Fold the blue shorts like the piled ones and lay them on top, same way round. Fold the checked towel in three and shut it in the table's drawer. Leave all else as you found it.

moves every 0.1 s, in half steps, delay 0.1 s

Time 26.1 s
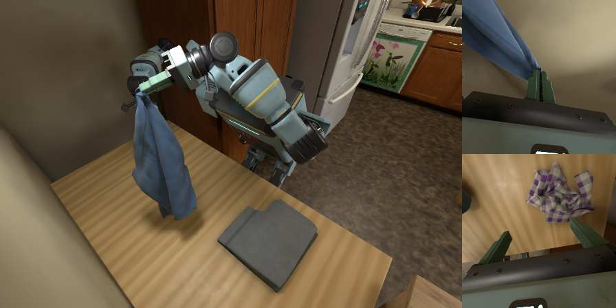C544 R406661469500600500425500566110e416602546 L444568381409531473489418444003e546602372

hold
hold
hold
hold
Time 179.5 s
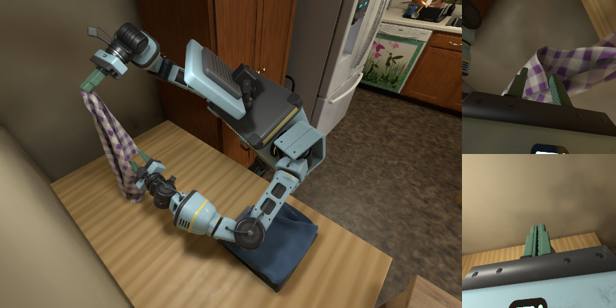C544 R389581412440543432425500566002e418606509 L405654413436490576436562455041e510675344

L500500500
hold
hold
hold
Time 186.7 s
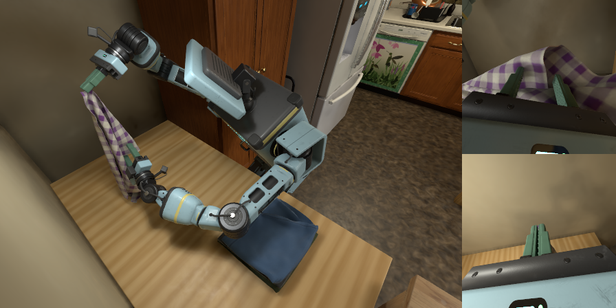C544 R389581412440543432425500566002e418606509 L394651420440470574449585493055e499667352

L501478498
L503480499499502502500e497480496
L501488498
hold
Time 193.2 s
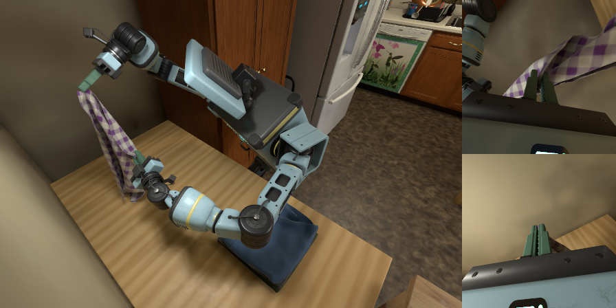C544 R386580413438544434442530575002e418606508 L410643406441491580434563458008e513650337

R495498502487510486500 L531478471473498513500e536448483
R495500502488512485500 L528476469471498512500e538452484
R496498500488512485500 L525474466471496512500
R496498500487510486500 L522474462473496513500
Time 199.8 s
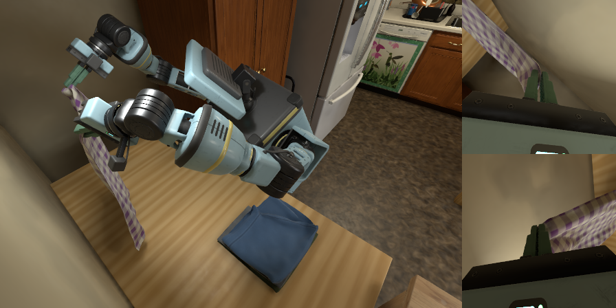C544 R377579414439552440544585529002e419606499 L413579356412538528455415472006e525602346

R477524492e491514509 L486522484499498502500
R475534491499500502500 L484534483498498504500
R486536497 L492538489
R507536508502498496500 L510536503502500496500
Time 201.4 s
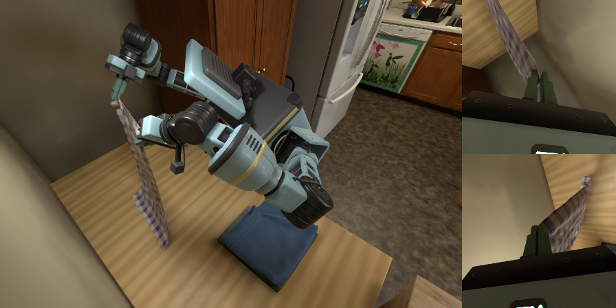C544 R400599430459572445558568545002e414614514 L438600370422552533438433460007e541614333

R548516532513492484500 L549518531508500484500e513510493
R549518531512490486500 L548518530507500483500e510510494
R548518530512490486500 L547520527508498481500
R546522529513492484500e503496515 L546520529508498481500
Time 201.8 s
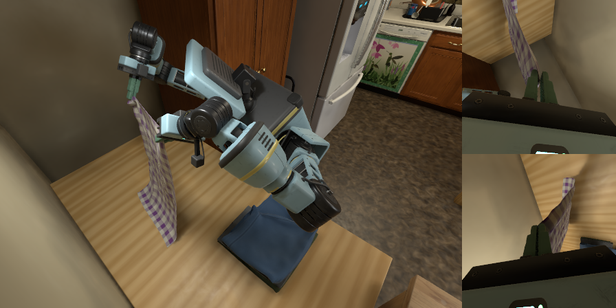C544 R411603437470581449561557555002e414614517 L449603377428559536431443455007e545616332

R544522528513492484500e505490521 L544524528507500483500e509508496
R541528526514490487500e502498517 L542530527507500483500e502518492
R539534525514490487500e499506515 L540536523508498481500
R537542524514490487500e500504521 L536540521508498481500
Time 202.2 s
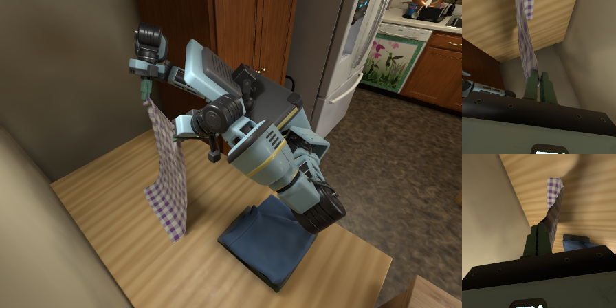C544 R420608443482588456562545564002e415613521 L459609384436566539425455452007e547617330

R536544521514490487500e502502522 L535542523507500483500
R536546521514490487500 L535546523507500483500
R534546520514490487500 L534548520508500481500
R530546520514490487500 L531546519507500483500
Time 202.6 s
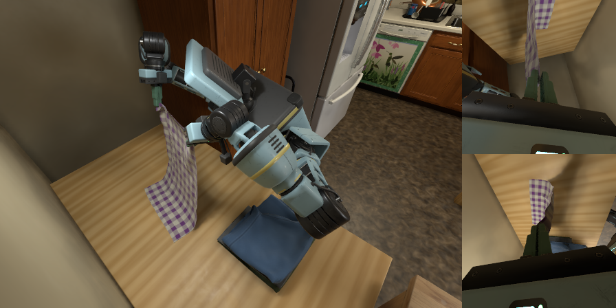C544 R428618448493593465561532573002e414615525 L466618389444571542420468449007e550620329

R531546519515492490500 L531546519507500483500
R531546519514494491500e500506513 L529546518507500483500
R529548518513494489500e504500518 L529548518506500485500
R526548518513496489500e501508516 L527550517506500485500
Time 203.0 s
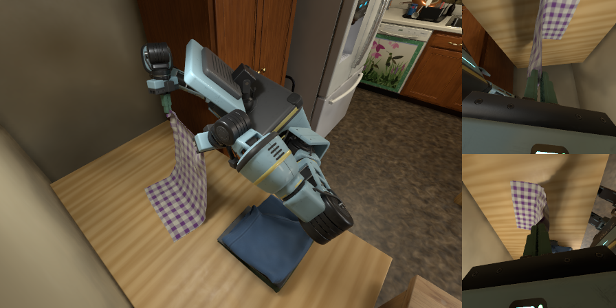C544 R435629452502597474558519579002e413618527 L473628393453576546417481447007e553623328

R526550516512496490500e496514507 L526550516507500486500
R526550516512494490500 L524550515507500486500
R524550515514494491500 L522548514506500485500
R519542512511496492500 L517542511504500488500
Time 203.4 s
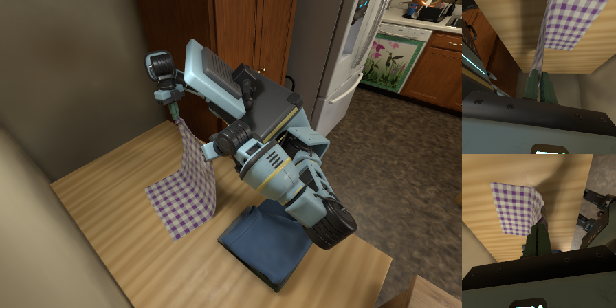C544 R441640456510598484556508582002e413621530 L479639397461578550416493446007e556628326

R512528507507498495500 L512530507504500493500
R507514504 L507516504503500495500
R502504501
hold
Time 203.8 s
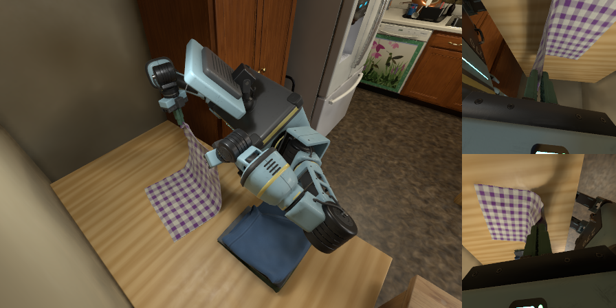C544 R444646458514598490555501584002e412624529 L482646399467579552416500446007e556630326

R499500502501500498500
R500500500
hold
hold
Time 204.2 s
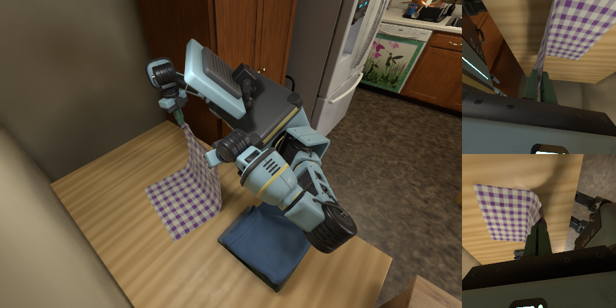C544 R444646458515598490555500584002e412624529 L482646399467579552416501446007e556630326

hold
hold
hold
hold
hold
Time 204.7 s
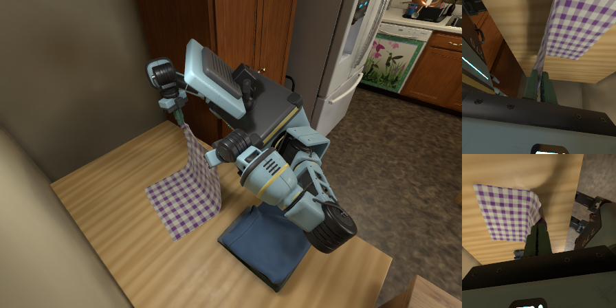C544 R444646458515598490555500584002e412624529 L482646399467579552416500446007e556630326

R504508500503500499500 L510508503501498498500
R511516501505500498500 L520516506500496496500
R517526502507500495500 L529524509502496492500
R521532502508500493500 L533532511503496490500
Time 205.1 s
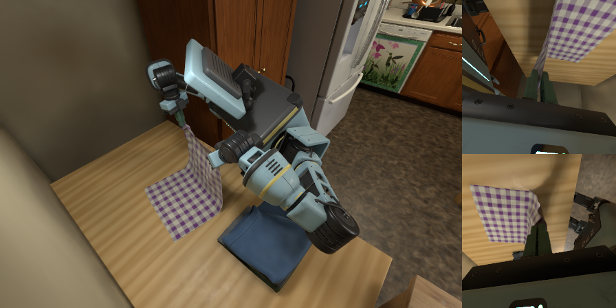C544 R445649458516598493555497583002e412624529 L485649400468579552417502444007e558631325

R521536502510498494500 L533538511504494488500
R521536502510498494500 L531538510504494488500e523510499
R519538503508500493500 L526538507505496491500e525510500
R518540505508500493500 L522540505505496491500
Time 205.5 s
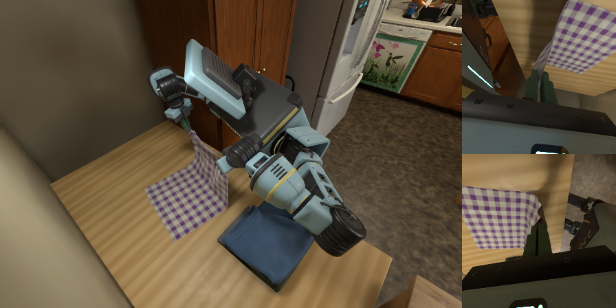C544 R450657458521598500554489583002e410627526 L492657402472580553420511441007e563633325

R518542505509498496500 L520542504503498490500
R519544503509498496500 L519544503503500490500
R516546504507498495500 L517548502505500491500
R512546504507498495500e495518497 L512546502504500493500
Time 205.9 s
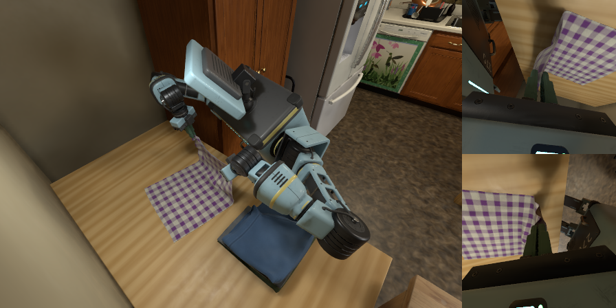C544 R454666459524597506553481583002e409631524 L496666403477580555421518441007e566637325

R506546501505500496500 L504544500503500495500
R497546496504500497500 L496544495503500495500
R489544492504502497500 L489544490
R480542487 L484542487
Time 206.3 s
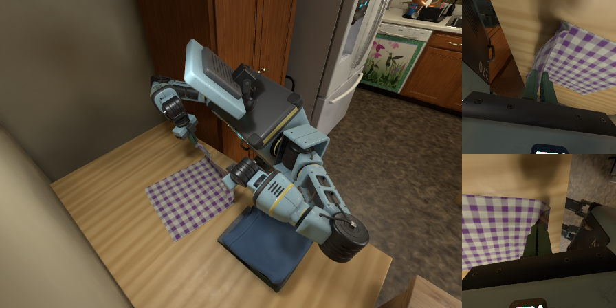C544 R454676459527596510552477582002e408636523 L496676403481579557422523442007e568642324

R477540483 L481540485
R477538483500502500500 L479540484501500498500
R475538482502504501500 L477538483
R474538482500504500500 L475536482
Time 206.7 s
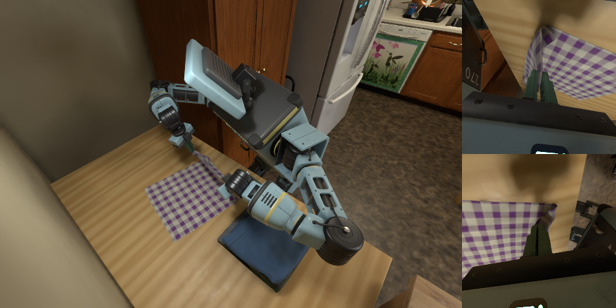C544 R449685455528595511553475581002e407641522 L492685399481579558422524442007e566646324

R475536480500504500500 L475536482e487506500
R474536482 L475534482
R474536482499504502500 L475534480
R474534482499506502500 L475534480
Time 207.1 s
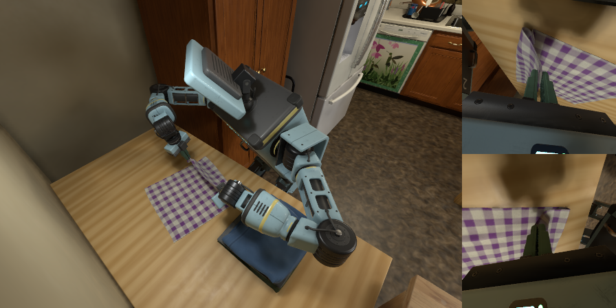C544 R443693451528595510555475580002e407646519 L487693395481579558422524442007e563648324

R472534481500506500500 L474534482
R473532479500506500500e499508488 L474532482
R479526484 L479526484
R483518489500504500500 L485518490
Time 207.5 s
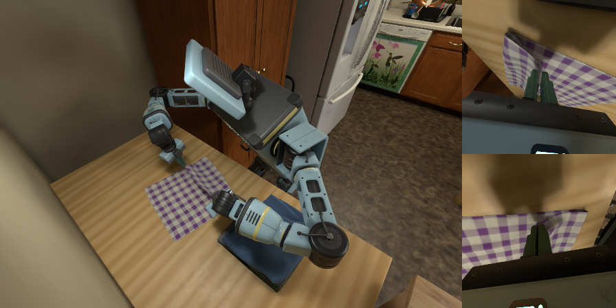C544 R438701447529595509559475577002e407649518 L481701391481579558422524442007e560651324

R492510494 L492508494
hold
R500500500499500502500 L500500500
hold
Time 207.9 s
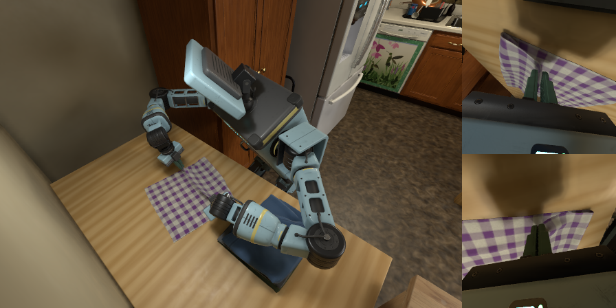C544 R436702445529595508560475576002e407650517 L480702390481579558422524442007e558652324

hold
hold
R506488506503498499500 L505488503
R515476510504498497500 L511476508500500496500
R522466514505498496500 L519466512501500494500
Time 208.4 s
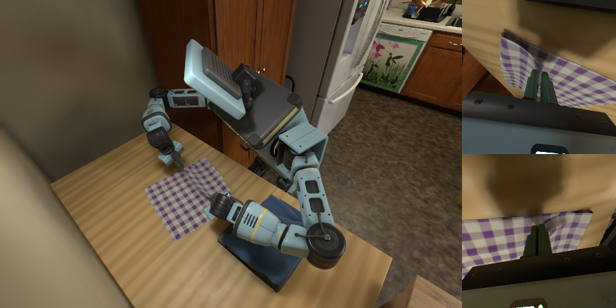C544 R437701446528595509559475576002e407650517 L480701390481579558422524442007e559652324

R525460518505498496500 L523460517502500492500
R526456518506498494500 L523456517502500492500
R525454518507496495500 L523456517502502492500
R523452517507496495500 L521454516502502492500
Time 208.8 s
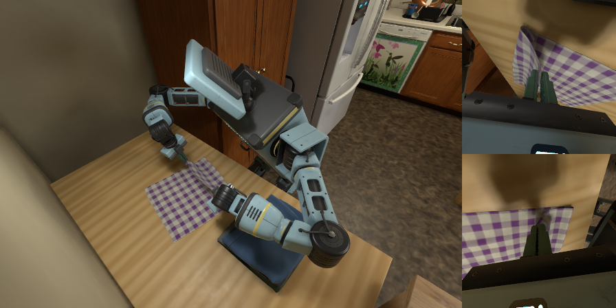C544 R442693450531594512558471576002e407646518 L485693393485580558424529442007e559649324

R523452517507498495500 L521452516502502492500e497474501
R521450516506498494500 L520450517502502492500
R519448515506498497500e502470496 L519450515500502491500
R516448513506498497500 L518448514500502491500
